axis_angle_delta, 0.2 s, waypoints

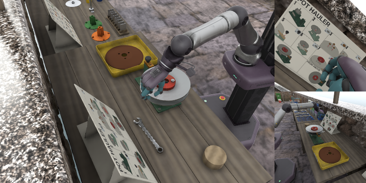R 724 308 1001, 5 1 -100, 95 30 5, 9, tips 17 29 105, 18 63 106, 6 43 73, -10 40 65, -21 39 59. Base. Camera 916 874 1674, -16 -66 -73, -98 22 1

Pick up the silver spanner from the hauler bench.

position: 1.5 2.8 -9.2; rotation: 0.48 -0.75 0.46 0.6; gripper: 1.6; thumb: 0.0 -0.4 0.2; index: -0.2 0.6 0.2; middle: -0.1 0.0 0.1; ring: -0.1 0.0 0.1; little: 0.0 0.0 0.1
base: 0.0 0.0 0.0
